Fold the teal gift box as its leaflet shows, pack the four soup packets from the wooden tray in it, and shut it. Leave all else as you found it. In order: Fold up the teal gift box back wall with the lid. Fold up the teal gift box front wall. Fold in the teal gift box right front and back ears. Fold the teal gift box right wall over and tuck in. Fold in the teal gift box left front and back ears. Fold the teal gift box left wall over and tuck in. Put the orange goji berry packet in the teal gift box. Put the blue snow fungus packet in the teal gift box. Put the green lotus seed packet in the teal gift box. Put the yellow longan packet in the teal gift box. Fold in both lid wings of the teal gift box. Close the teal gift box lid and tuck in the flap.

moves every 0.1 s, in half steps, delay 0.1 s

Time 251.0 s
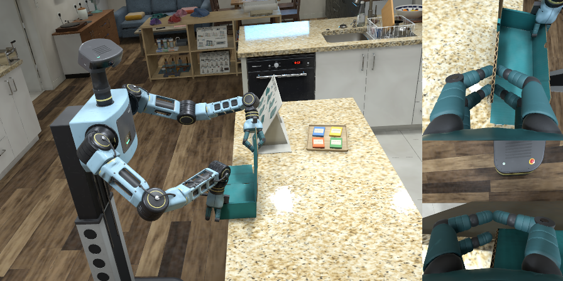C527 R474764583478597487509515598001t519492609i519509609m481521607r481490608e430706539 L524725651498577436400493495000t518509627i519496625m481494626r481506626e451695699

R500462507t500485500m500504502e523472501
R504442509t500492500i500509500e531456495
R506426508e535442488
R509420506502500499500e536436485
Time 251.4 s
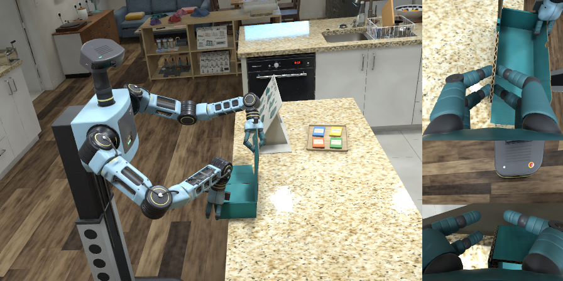C527 R475758584475596487509516598032t519475609i519524610m481525610r481476610e434700538 L525725651498577436400493495000t518509627i519496625m481494626r481506626e451695699

R518426505504498492500e525446483
R527436503509496484500
R541456503516496474500
R554474504520494466500
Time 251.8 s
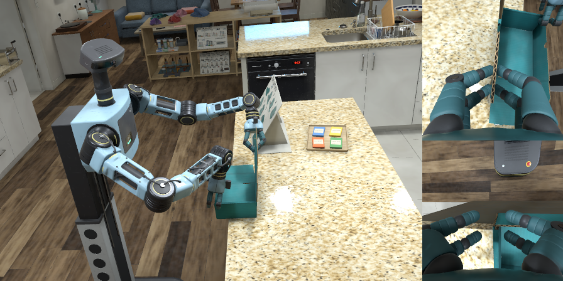C527 R478746585481597489508513599033t519475610i519525610m481525610r481475610e437693534 L525725651498577436400493495000t518509627i519496625m481494626r481506626e451695699

R566492503519494467500
R573506500515494472500
R570522499
R560538499505498489500
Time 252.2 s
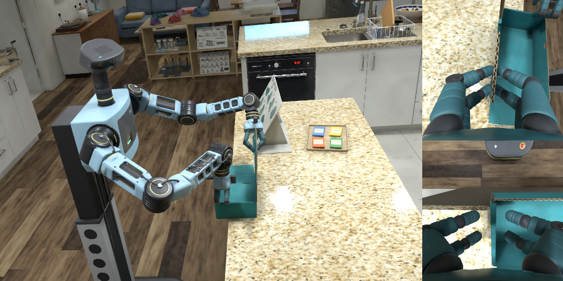C527 R489745586497600498506502600033t519475610i519525610m481525610r481475610e436692534 L525725651498577436400493495000t518509627i519496625m481494626r481506626e451695699

R540556499
R523564498
R509552499
hold
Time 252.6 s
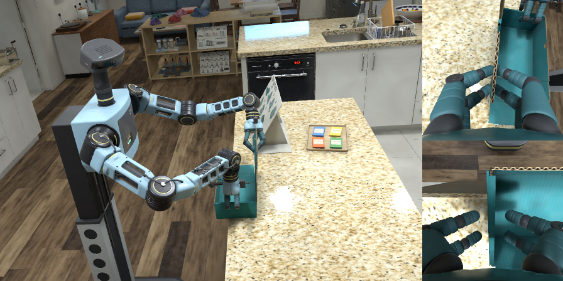C527 R496754586499600500506500600033t519475610i519525610m481525610r481475610e437694538 L525725651498577436400493495000t518509627i519496625m481494626r481506626e451695699

hold
R497504500
hold
hold
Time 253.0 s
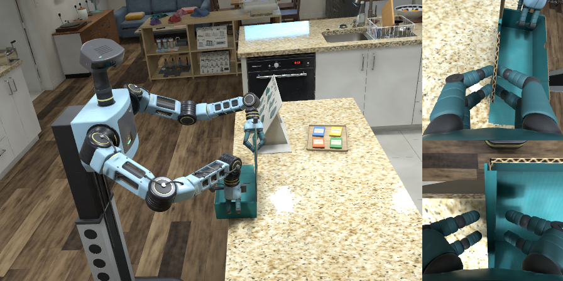C527 R497756586500600500506500600033t519475610i519525610m481525610r481475610e437695538 L525725651498577436400493495000t518509627i519496625m481494626r481506626e451695699

hold
R499510498t500504499i500496499m500495499r500504499
R499520498
R500528497500502500500t500505500i500496500r500504500
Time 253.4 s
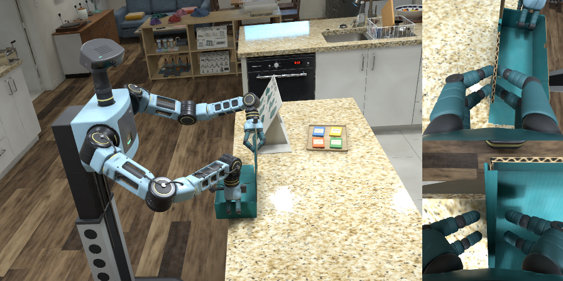C527 R497758586500600500506500600028t519478609i519523609m481522609r481477609e437696538 L525725651498577436400493495000t518509627i519496625m481494626r481506626e451695699

R499530496t500502499i500497499m500498499r500503499
R502530496t500505497i500492496m500493496r500508496
R502530496t500502499i500497499m500497499r500503499
R500522497t500500501i500500501m500500501r500500501
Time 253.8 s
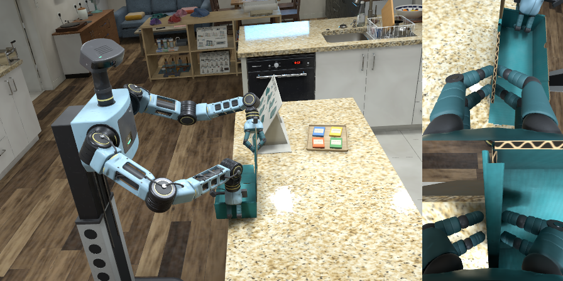C527 R497763585500600500507500600018t519482607i519517607m481517607r481483607e437697539 L525725651498577436400493495000t518509627i519496625m481494626r481506626e451695699

Rt500498502
hold
Rt500504501i500496501m500496501r500504501
Rt500505500i500495500r500505500
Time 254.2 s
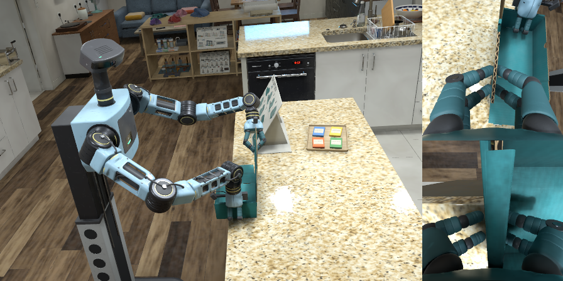C527 R498764585500600500507500600021t519481609i519518609m481519609r481482609e436698540 L525725651498577436400493495000t518509627i519496625m481494626r481506626e451695699

Rt500505500i500495500m500495500r500505500
Rt500505500i500495500m500495500r500505500
Rt500505500i500499500m500495500r500505500 Lt500486492i501523482r501474481
Rt500505500m500499500r500505500
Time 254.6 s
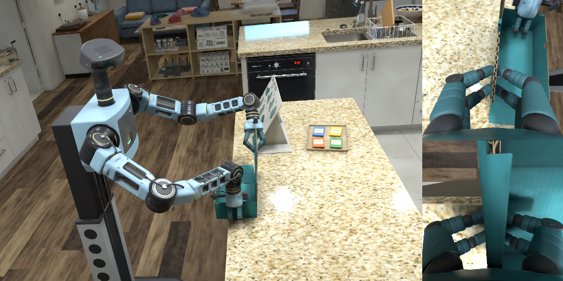C527 R498764585500600500507500600009t519488609i519514609m481513609r481488609e436698540 L525725651498577436400493495000t518509627i519496625m481494626r481506626e451695699

Rt500505500i500501500m500501500r500505500
Rt500500499r500503500
Rt500505496i500490494m500490493r500507494
Rt500509491i500482486m500481485r500514486
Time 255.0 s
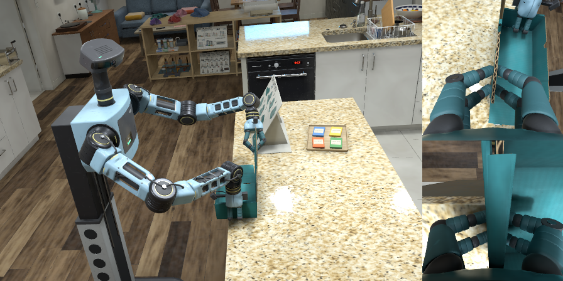C527 R498764585500600500507500600007t519491609i519514609m481513609r481491609e436698540 L525725651498577436400493495000t518509627i519496624m481494626r481506626e451695699

Rt500513488i500478480m500478479r500519480
Rt500512490i500481482m500480482r500518482
hold
Rt500511491i500482484m500481483
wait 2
R497502500496500501500 Lt500493497i500513492m501514492r500486492
R497506500488500501500 L496498505t500499500i500500501m500499500r500499500
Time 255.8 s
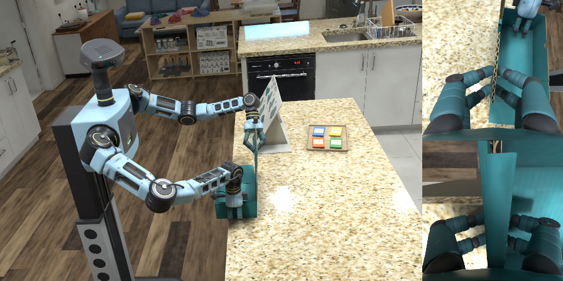C527 R498764585500600500507500600002t519492607i519511608m481511608r481492608e436698540 L525725651498577436400493495000t518509627i519496624m481494626r481506626e451695699

R497508500484500501500 L497496531500498500500t500502500i500498500m500498500r500502500
R497510500481500501500 L497494566502494499500t500504500i500496500m500496500r500504500
R497514500481500501500 L498492592502492499500t500510501i500488502m500490502r500511502
R497516500481500501500 L492496596503492498500t500505502i500492503m500494502r500507502
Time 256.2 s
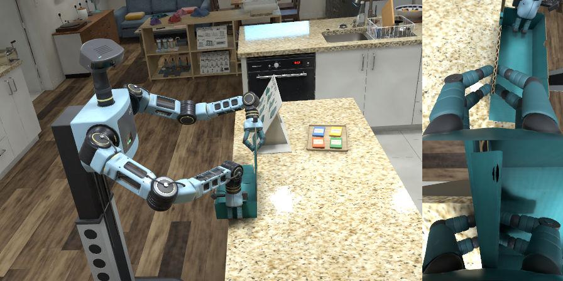C527 R497765585500600492507508599002t519492607i519510607m481510607r481492608e438697543 L525725657499577436400493493004t518513627i519493625m481490627r481509626e449695703

R497518500 L465512566513498498500t500516503i500480505m500482504r500518504
R497518500491500501500i500483486m500482486r500518482 L435528529525504497500t500526503i500471504m500472503r500528504
Rt500512490i500483485m500482485 L410542500535510498500t500536502i500461503m500462503r500538503
L399548488539514497500t500537501i500460501m500460501r500540501
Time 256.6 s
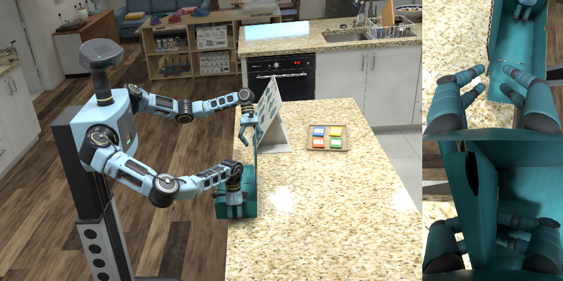C527 R498765584500599485507515599002t519491607i519510606m481510606r481491608e439697545 L518727668502582442400496491049t518534631i519470631m481469631r481531631e443700711

R497518500497500502500 L396552485539516497500i500471500
L394552484539516497500t500513499i500483499r500517499
L394552484538514498500m500493499r500507499
R497518500 L399550485536514499500
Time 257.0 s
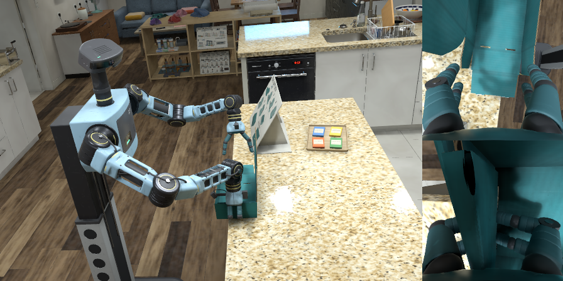C527 R497765584499599485507515599002t519491607i519510606m481510606r481491607e440697546 L502735666501593462400500498112t518565632i519436632m481436632r481564632e433706717

L428536487527510500500
L460520491
hold
hold
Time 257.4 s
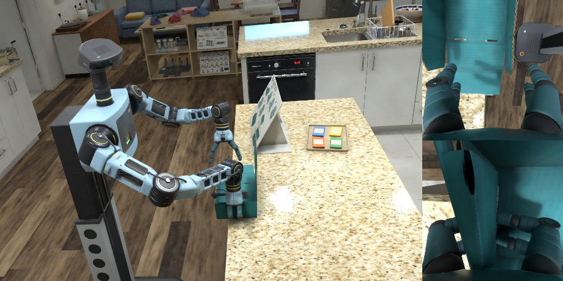C527 R497765585499599485507515599002t519491607i519510606m481510606r481491607e440697546 L490741665500597476400501503112t518566631i519434631m481434631r481566631e430708719

L500500500
hold
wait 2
L504502499
L506502501
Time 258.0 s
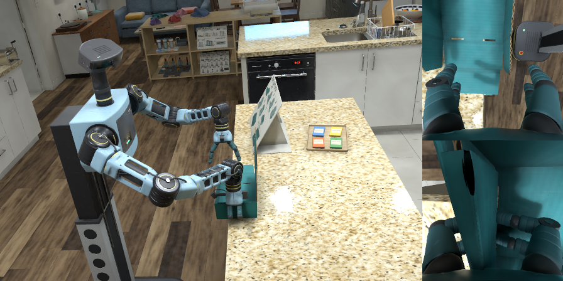C527 R498765585499599485507515599002t519491607i519510606m481510606r481491607e440697546 L490741665499597476400500504112t518566631i519434631m481434631r481566631e430708719

hold
hold
hold
Le504490509
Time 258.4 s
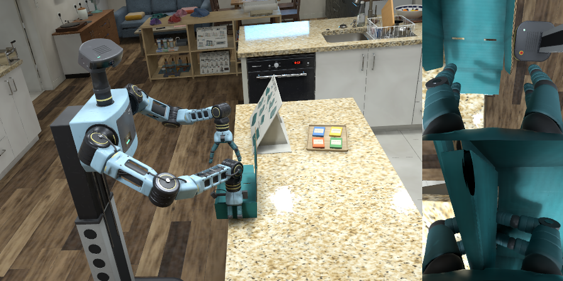C527 R498765585499599485507515599002t519491607i519510606m481510606r481491607e440697546 L491741665499597476400500503112t518566631i519434631m481434631r481566631e430708719

Le510472525
L502500499e515452539
Le518438543
Le518432543
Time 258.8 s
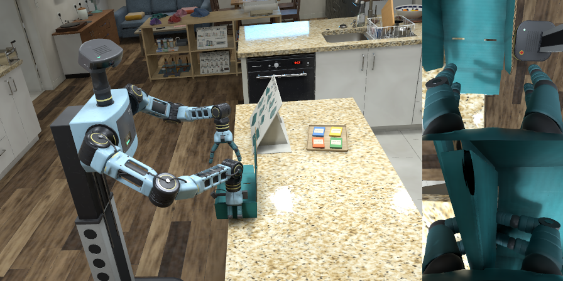C527 R498765585499599485507515599002t519491607i519510606m481510606r481491607e440697546 L491741665499597476400500504112t518566631i519434631m481434631r481566631e432702723

Le516434537
hold
hold
hold
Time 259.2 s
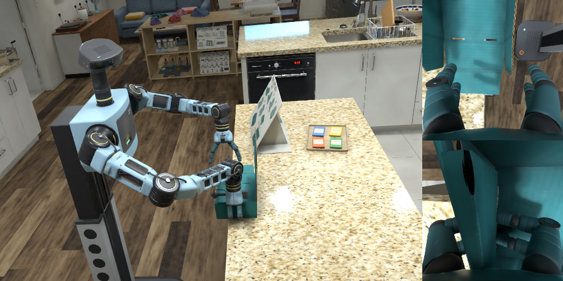C527 R498765585499599485507515599002t519491607i519510606m481510606r481491607e440697546 L491741665499597476400500503112t518566631i519434631m481434631r481566631e434694728

L500500500
hold
hold
L499532498508500497500t500499500i500501500m500502500r500499500
L499564498515500497500t500493502i500510503m500511503r500490503
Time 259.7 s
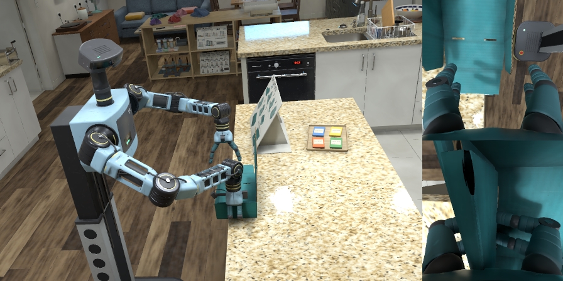C527 R498765585499599485507515599002t519491607i519510606m481510606r481491607e440697546 L491742665500597477400500503112t518566631i519434631m481434631r481566631e434694728

L497588500521500495500t500496500i500504500m500505500r500496500e505520482
L500590500523500494500t500493502i500511503m500511503r500489503e505520479
L510566500517500493500t500484503i500526503m500526503r500474503
L524536500510502493500t500498498i500501498m500500498r500499498
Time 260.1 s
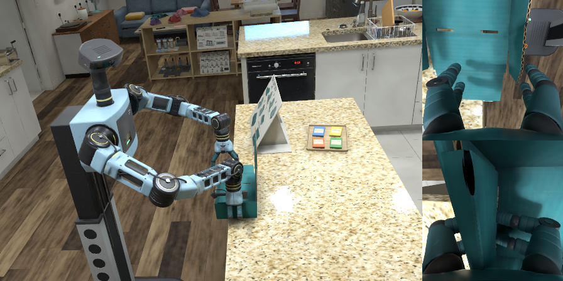C527 R498765585499599485507515599002t519491607i519510606m481510606r481491607e440697546 L491755665502599488400503504094t518556634i519446634m481447634r481554634e435697725

L536512502504504495500t500502498m500495497
L540502501501504494500t500505497i500491496m500490496r500509496
L540500499t500498499i500499498m500498498r500502498
L537500494500500497500t500501499i500503499r500497499
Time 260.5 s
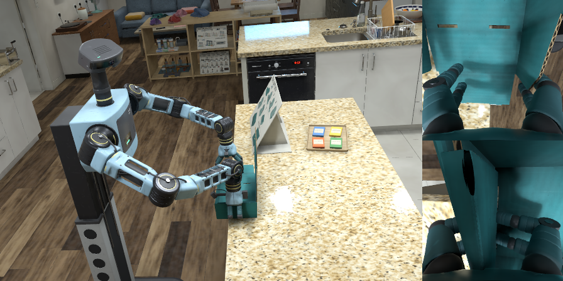C527 R498765585499599485507515599002t519491607i519510606m481510606r481491607e440697546 L497757665505599489400505506095t518556631i519445631m481444632r481555631e437698722

L535500490t500502500i500504500m500503500r500496500
L534500486500498500500i500505500m500504500r500495500
L532500480500496500500r500495500
L529502472i500505500m500504499r500495500
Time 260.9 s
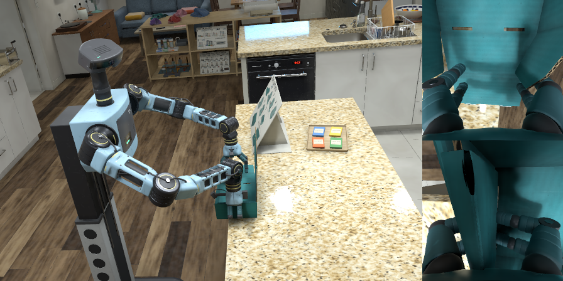C527 R498765585499599485507515599002t519491607i519510606m481510606r481491607e440697546 L502757664505599489400505505093t518559631i519450631m481448632r481550631e441698717

L525502466500496500500i500504500m500504500r500495500
L522502455501494502500i500505500m500504500r500495500
L517502437501494502500m500505500
L513502428498492501500t500497500i500504500r500496500
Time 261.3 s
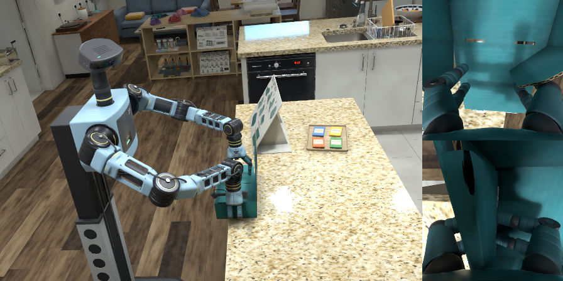C527 R498765585499599485507516599002t519491607i519510606m481510606r481491607e440697546 L506757657504599490400504502088t518558631i519455631m481452631r481545631e444698710

L507500458494484495500t500485502i500520499m500521499r500480499
L503498508489474488500t501477502i500531496m500530497r500470496
L500496556483466483500t501468498i500540489m500542489r500460489
L504494583481466479500t500473496i500530490r500470490
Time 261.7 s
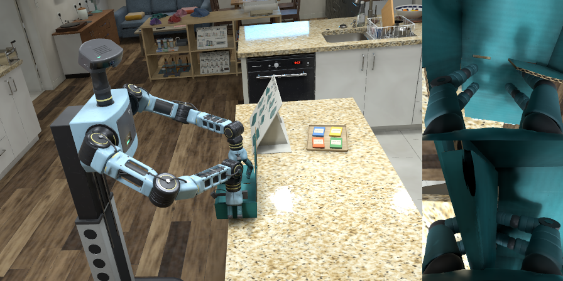C527 R498765585499599485507515599002t519491607i519510606m481510606r481491607e440697546 L507757655510598486401509490039t519536633i519481628m481480629r481519628e443700711

L516494586482484481500t500490497i500507498m500509497r500493498e453492579
L530492577486508483500t500501500i500488505m500488505r500512505
L546490563491534484500t500520501i500464508m500465507r500535507
L558490552495552486500t500504501i500480506m500481506r500519506
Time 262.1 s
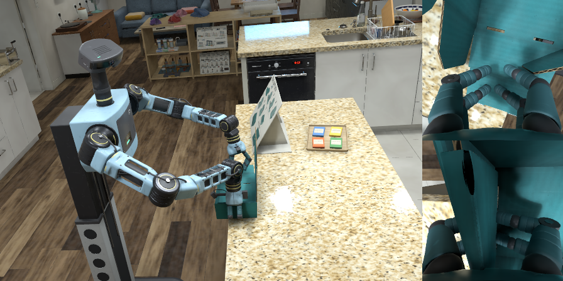C527 R498765585499599485507515599002t519491607i519510606m481510606r481491607e440697546 L511756667520595477402517488032t519529631i519482629m481481629r481519629e437698722

L564490543498562487500t500512500i500477502m500478502r500523502
L558490530499562488500t500518500i500476500m500477500r500524500
L527494496500544490500t500531500i500467500m500467500r500533500
L492496464501524494500t500515501i500489501m500489501r500511501
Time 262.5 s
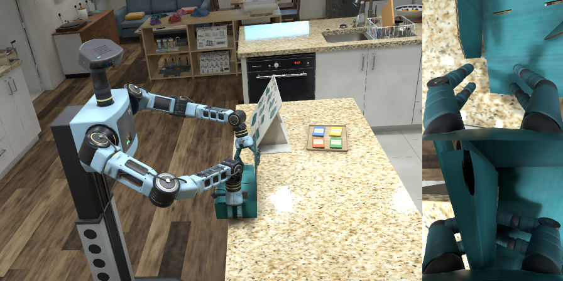C527 R498765585499599485507515599002t519491607i519510606m481510606r481491607e440697546 L520754673517594470405524519084t519551632i519451632m481452632r481549632e441696719

L471502459502510503500t500503499i500495499m500494499r500505499
L470504475505504511500t500502499i500495499m500495499r500504499
L474508491507504517500t500504499i500493499r500507499
L477508499507502520500t500502499i500496499m500496499r500504499
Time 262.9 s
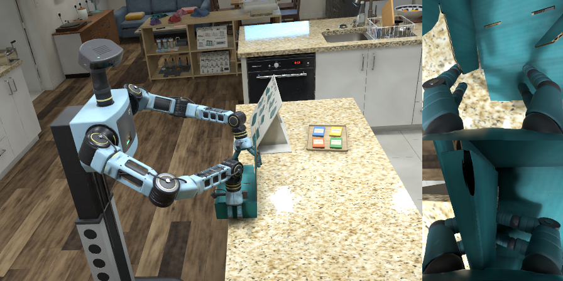C527 R498765585499599485507515599002t519491607i519510606m481510606r481491607e440697546 L515755668512595471405520524101t519559631i519442631m481442632r481558631e441697718

L477510502508502521500t500499500
L478510503508502521500t500496500i500501500m500504500r500497500
L477510502508504519500t500493502i500512503m500510503r500489503
L478508500509508516500t500485502i500524503m500523503r500477503
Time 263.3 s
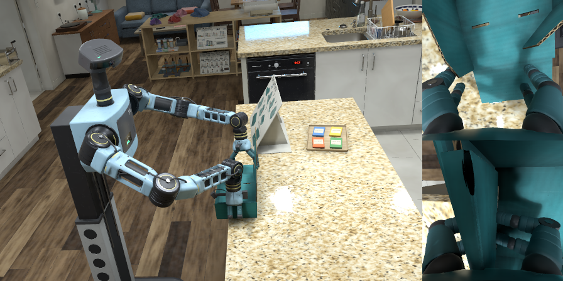C527 R498765585499599485507515599002t519491607i519510606m481510606r481491607e440697546 L511756668501597475404508526098t519556631i519442631m481444632r481556632e443696716

L475506496510512510500t500476502i500540500m500538500r500462500
L473504492509516506500t500475500i500541496m500539496r500461496
L470504489510520503500t500485499i500529496m500526496r500474496
L472502488510522500500t500506498i500486498m500485498r500515498
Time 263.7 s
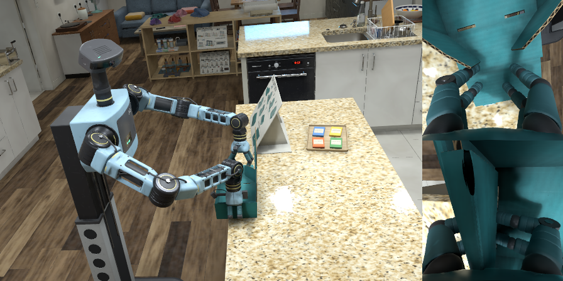C527 R498765585499599485507515599002t519491607i519510606m481510606r481491607e440697546 L507757668495598480406502534032t519530633i519482631m481483631r481517631e443696715

L474502487510520500500t500518498i500464498m500469500r500531500
L477502484507514500500i500458497
L488504472503490500500i500466494m500483499
L496506459497464502500t500503500i500479495m500494499r500506499
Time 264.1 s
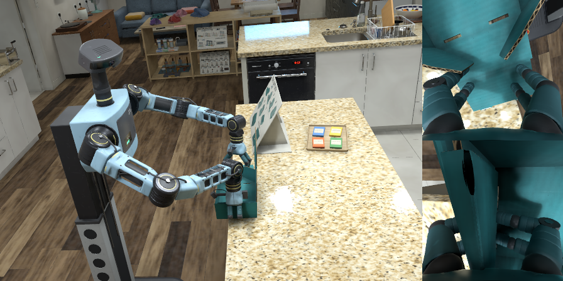C527 R498765585499599485507515599002t519491607i519510606m481510606r481491607e440697546 L503757665494599485409501541085t519547631i519445629m481454632r481545632e443697715

L501506438492444503500t500502500i500487496m500497499r500504499e503512481
L499504422488438504500t500503500i500493499m500496500r500504500
L497504412490454502500i500499501
L496502403494474502500t500505500i500501502m500494500r500506500
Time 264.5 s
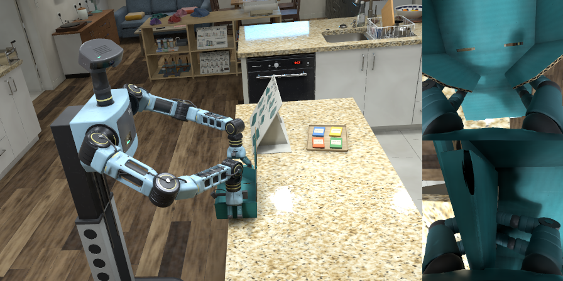C527 R498765585499599484507516599002t519491607i519510606m481510606r481491607e440697546 L503758655498598479401500511101t518550631i519433626m481450631r481550631e443699712

L494502397507490500500t500505500i500504503r500504500
L493502395516500499500t500506500i500506503
L495502420518502497500i500506503
Lt501504500i500506502
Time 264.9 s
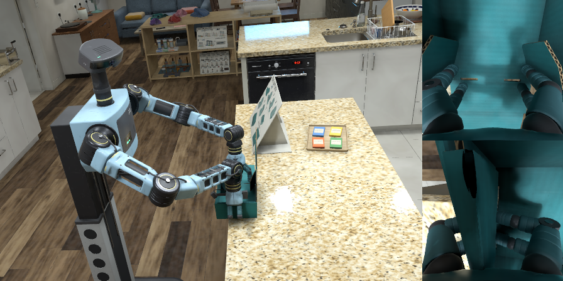C527 R498765585499599485507515599002t519491607i519510606m481509606r481491607e440697546 L502758639499599484400500506098t518555631i519440630m481446631r481553631e447700700

L500500486i500505502
Lt501501500i500504501
Lt500497500i500505501m500505501r500495501
Lt500491501i500512501m500513501r500487501
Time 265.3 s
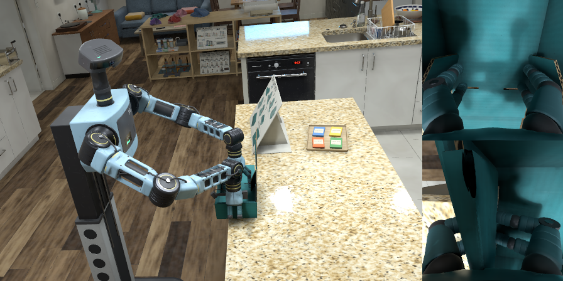C527 R498765585499599484507516599002t519491607i519510606m481509606r481491607e440697546 L502758637500599486400500506093t519556631i519446632m481447631r481553631e448700699

Lt500486501i500519501m500521501r500480501
Li500515501m500515501r500486501
Lt500497500i500505500m500503500r500497500
Lt500503500i500496500m500494500r500506500
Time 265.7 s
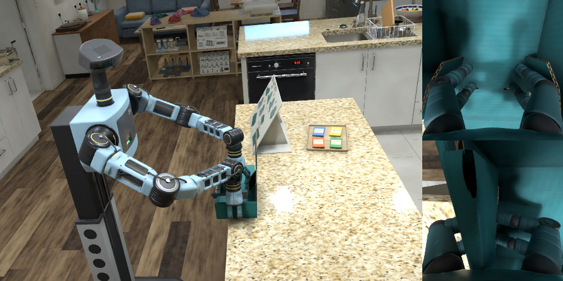C527 R498765585499599485507516599002t519491607i519510606m481509606r481491607e440697546 L502758637500599486400501506065t519543632i519462633m481463632r481537633e448700699

Lt500506500i500492500m500490500r500509500
Lt500506499i500491499m500491499r500509499
Lt500505499i500492499m500493499r500507499
Lt500504499i500494499m500494499r500506499
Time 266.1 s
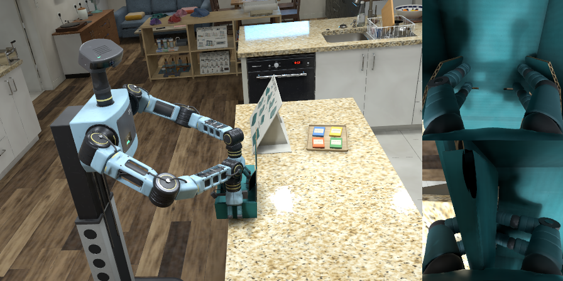C527 R498765585499599485507515599002t519491607i519510606m481509606r481491607e440697546 L502758637500599486400500506079t519549632i519454632m481453632r481547632e448700699

Li500495499
L500500510498500501500m500497500r500503500
L502500535491500501500t500502500m500498500r500502500
L504498561488500501500i500498500m500498500r500502500
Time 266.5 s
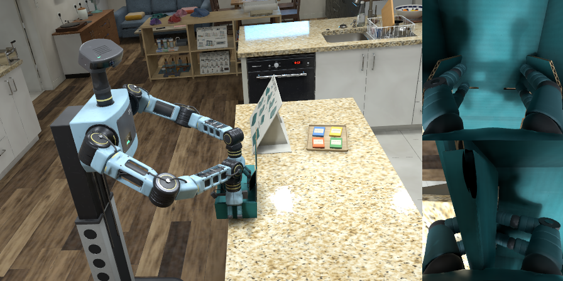C527 R498765585499599485507515599002t519491607i519510606m481509606r481491607e440697546 L502758639499599485400500507085t519551631i519450632m481449631r481551632e448700700

L506500579i500498500
L505500584497500500500
L506500581506500501500m500499500r500501500
L505494587514500500500t500484499i500517499m500521499r500480499e493480542
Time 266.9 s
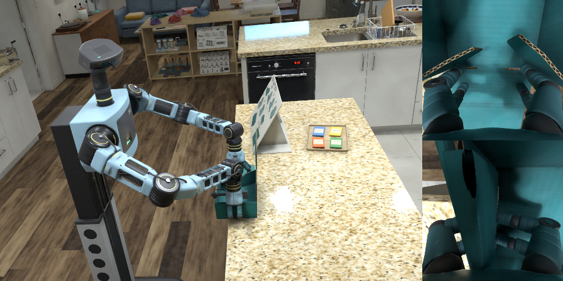C527 R498765585499599484507516599002t519491607i519510606m481509606r481491607e440697546 L503758652500598482400501506088t519553631i519449632m481448632r481552632e444700710

L507480600526500499500t500473498i500535496m500538495r500462495
L502470611530500494500t500496499i500504499m500504499r500496499
L491470606523500484500t500494500i500505500m500503500r500497500
L474478592510502473500t500495501i500504501m500502501r500498501
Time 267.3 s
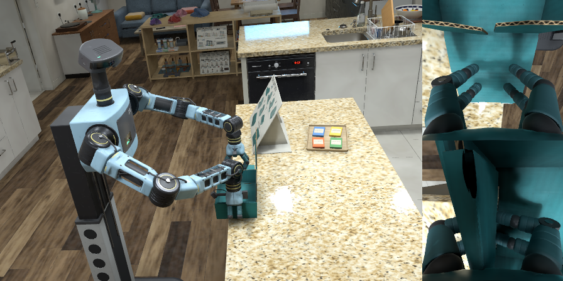C527 R498765585499599485507515599002t519491607i519510606m481509606r481491607e440697546 L503754669503600495400504507058t519538631i519465631m481466631r481534631e442695718

L454490567497504458500t500488500i500505500m500505500r500495500
L436496545488506448500t500495500i500505500m500505500r500495500
L423502527482506439500t500497499i500503499m500503499r500497499
L418502516480506433500t500487497i500522494m500521494r500479494
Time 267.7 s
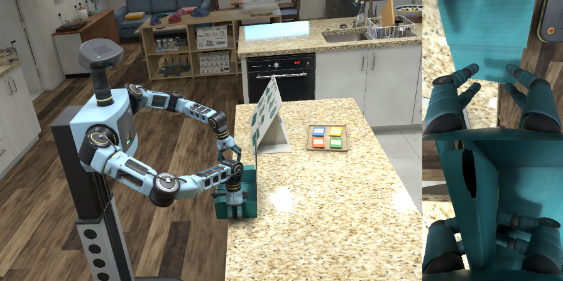C527 R498765585499599484507516599002t519491607i519510606m481509606r481491607e440697546 L495753678530595491405531508042t519529631i519471631m481471631r481529631e425692736

L418504511479508432500t500498500i500503500m500502500r500497500
L421506509479510432500t500493499i500511498m500511498r500489498
L430510505480510433500t500504501i500493502m500493502r500507502
L443518499482510437500
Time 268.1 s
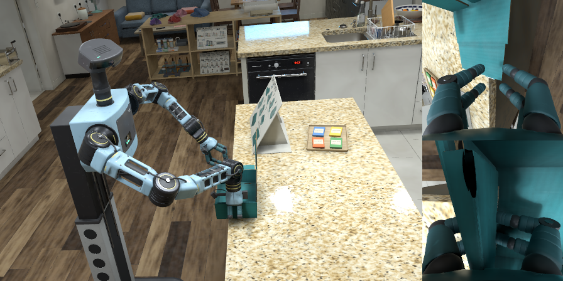C527 R498765585499599484507516599002t519491607i519510606m481509606r481491607e440697546 L484753681563575481424565506025t519522630i519481630m481481630r481519630e408682748

L458524493486510439500
L471530491491510438500
L483534493492508437500e474558484
L487534492492506437500e477572474
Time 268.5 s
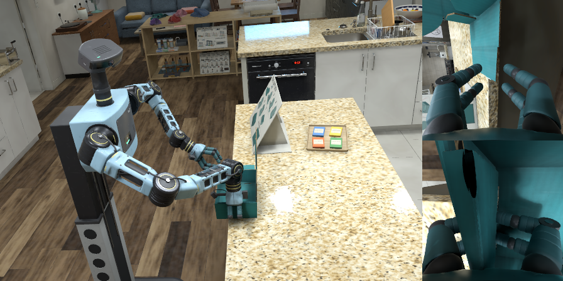C527 R498765585499599484507516599002t519491607i519510606m481509606r481491607e440697546 L479757680584548474451587504034t519525631i519475631m481475631r481525631e401686748

L488536494492506437500e477580467
L487534492494506439500
L487536492494506439500
L489530491495506445500
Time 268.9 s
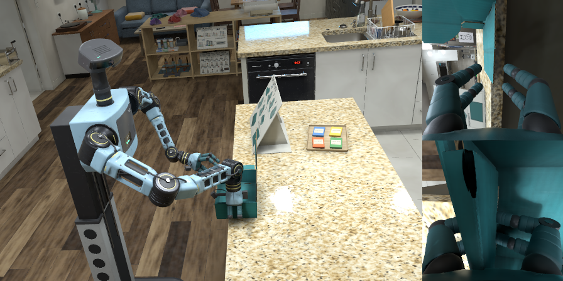C527 R498765585499599484507516599002t519491607i519510606m481509606r481491607e440697546 L477762679594516470484599502034t519525631i519475631m481475631r481525631e398699742

L490520490496504463500
hold
hold
hold
